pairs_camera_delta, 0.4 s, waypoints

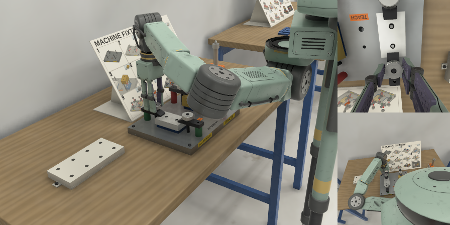R -43 -30 1143, 6 89 45, -65 38 -66, 35. Base. Camera 581, -6 -89 -45

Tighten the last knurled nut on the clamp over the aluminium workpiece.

position x=+0 y=+0 z=+0 grip=+15 | base forward=+0 left=+0 turn_left=+0.0
